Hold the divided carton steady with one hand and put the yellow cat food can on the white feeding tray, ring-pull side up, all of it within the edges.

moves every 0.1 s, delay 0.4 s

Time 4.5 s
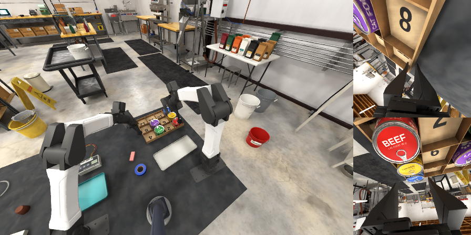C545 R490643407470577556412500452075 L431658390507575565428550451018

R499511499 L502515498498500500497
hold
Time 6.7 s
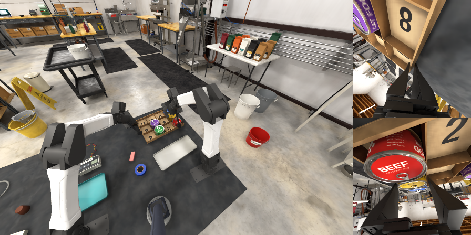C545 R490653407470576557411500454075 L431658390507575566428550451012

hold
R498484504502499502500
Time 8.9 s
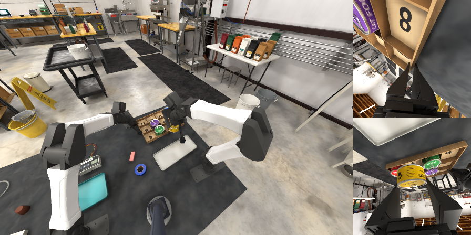C545 R495631363471576558409498458065 L432658390507575566428550451012

R506522476501505501500
R503519488502504502500
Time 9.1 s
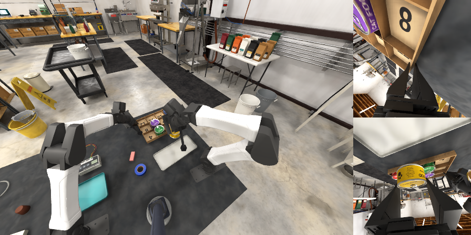C545 R496632353471576558409497459065 L432658390507575566428550451012

R499513496502503502500
R497507501
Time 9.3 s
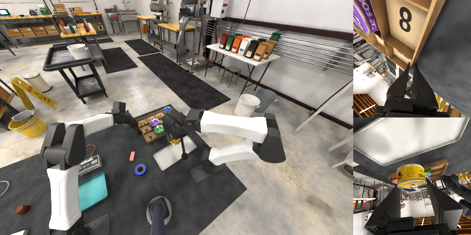C545 R497634344470576558409496458065 L432658390507575566428550451012

hold
hold
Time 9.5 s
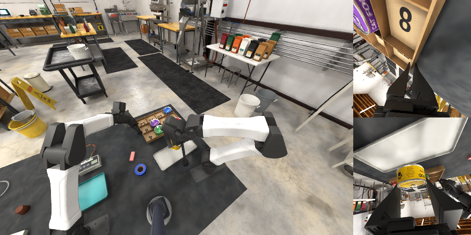C545 R497637339469576557410495458065 L432658390507575566428550451012

hold
hold
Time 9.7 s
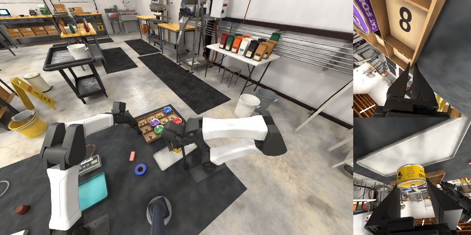C545 R498641336471577557409497458065 L432658390507575566428550451012

R497501503502501502500
hold
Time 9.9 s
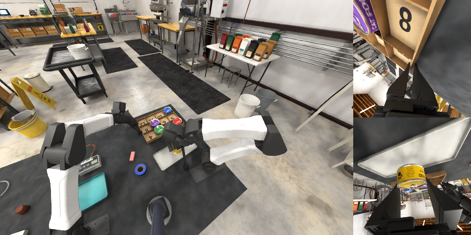C545 R498641336471577557409496459065 L432658390507575566428550451012

hold
R495504503502501503500
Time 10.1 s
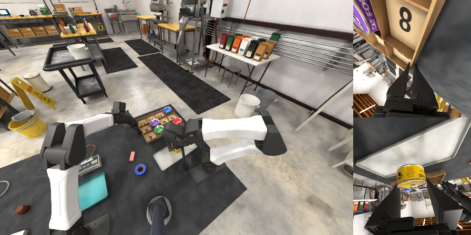C545 R498641337470576558409495459065 L432658390507575566428550451012

R493508503
R492514503503501503500
R493519503
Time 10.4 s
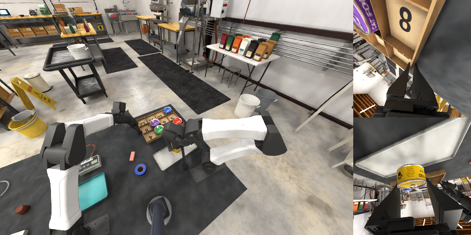C545 R497641337470576558409495459065 L432658390507575566428550451012

R494521502
R495520503
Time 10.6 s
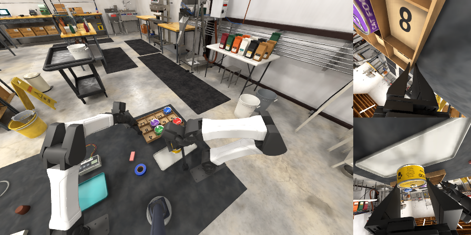C545 R497641337470576558409495459065 L432658390507575566428550451012

R495516503503502503500
R495513503502502503500
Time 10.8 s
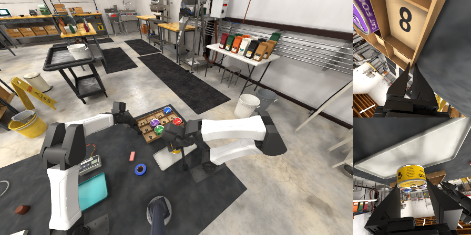C545 R497643337470576558409495459065 L432658390507575566428550451012

R495509503502501502500
R497507503
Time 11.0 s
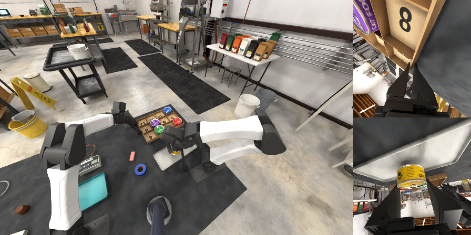C545 R497647337470576558409496459065 L432658390507575566428550451012

hold
R499505502502501501500
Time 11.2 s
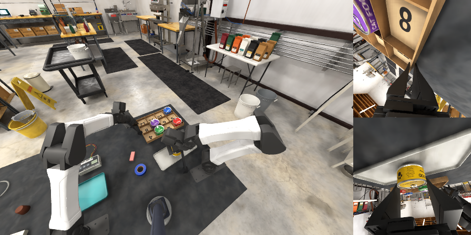C545 R498650336471576558409496459065 L432658390507575566428550451012

hold
hold
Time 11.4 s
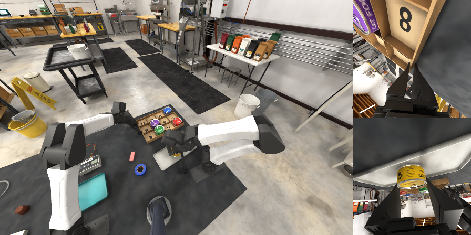C545 R497652336471576558409496459065 L432658390507575566428550451012

L500500500500500500500
hold
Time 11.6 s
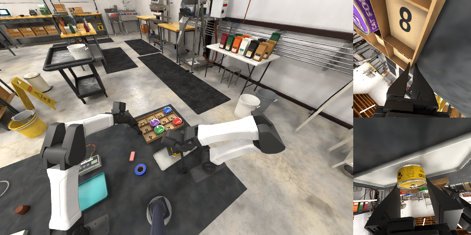C545 R497652337470575559409496459065 L432658390507575566428550451012

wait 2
R500504502501501500510 L501501500500500500524
hold
L499503498
hold
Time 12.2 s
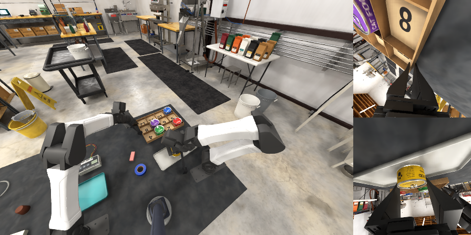C545 R497652337470575559409496459065 L431658390507575566428550451012

L497505496
R502497501 L498497495496499501500
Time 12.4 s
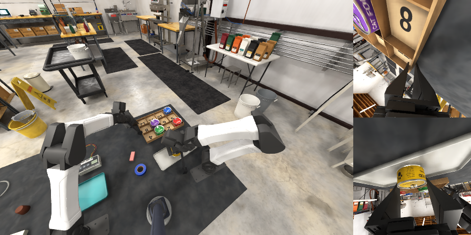C545 R497652337470575559409496459071 L432657391508574567429551452027

R503488501 L499487493497499501500
R506478501501501498500 L499475492
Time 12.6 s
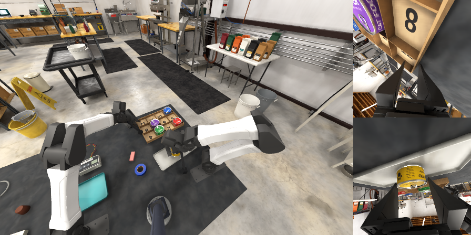C545 R497652337470575559409496459075 L432657391508573567429552453036

R509468501501502498500 L498462491497499501500
R509455499501503499500 L496446487499499501500
R512448496501504499500 L494430484502500501500
R516447491501504498500 L493428473
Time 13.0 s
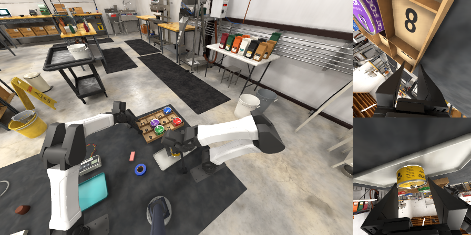C545 R497652337470575559409496459075 L432657391508574567429551452036

R518449485501504498500 L492437460503501500500
R516459484501502498500 L493455456
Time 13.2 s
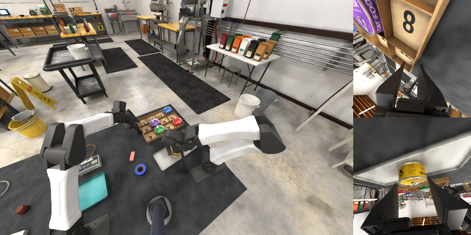C545 R498650337471576559409497459075 L432657390508575565428550451036

R511470485501501498500 L493477457
R509483491501501498500 L494494469
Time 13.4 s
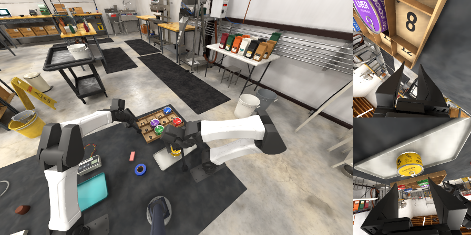C545 R497641336470575559409495460075 L432651387508577563428548450036

hold
R505496500 L496503487
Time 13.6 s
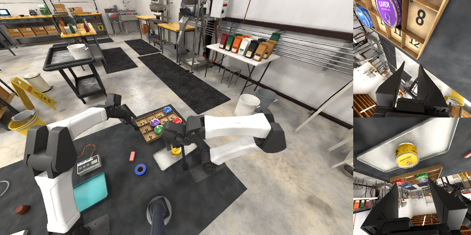C545 R497635335469574559409494460075 L431642386508575566428550451036

hold
hold
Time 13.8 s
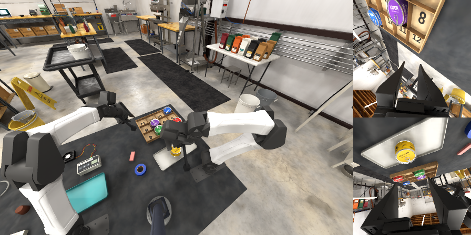C545 R498627331467574558409492459075 L430632378508573568428552453036

hold
hold
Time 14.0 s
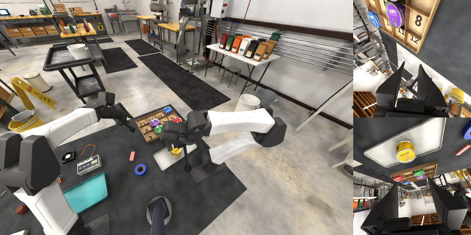C545 R499626329468575558409494458075 L430633376508574567428551452036

hold
hold
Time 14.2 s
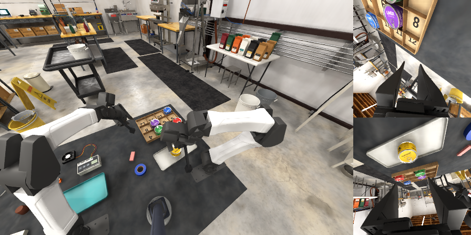C545 R499626329469575558409495459075 L430633375508575566428550452036

hold
hold
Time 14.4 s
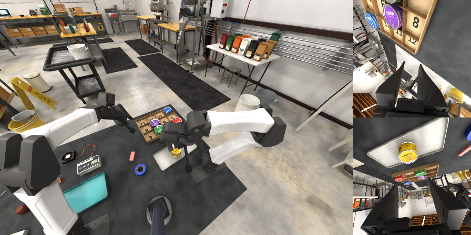C545 R500627329470575559409495459075 L430633375508575566428550452036

hold
hold
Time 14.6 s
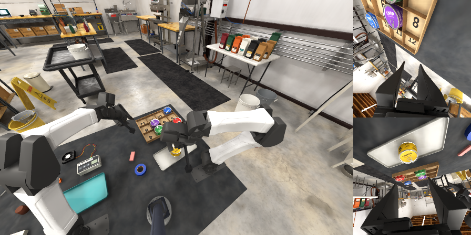C545 R500627329470575559409495459075 L430633375508575566428550452036

hold
hold
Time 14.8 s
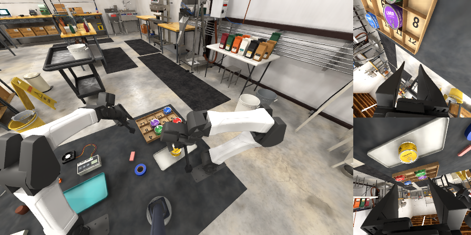C545 R500626329470575559409495459075 L430633375508575566428550452036

hold
hold
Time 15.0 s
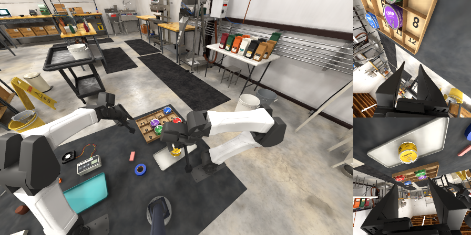C545 R500626329470575559409495459075 L430633375508575566428550451036

done
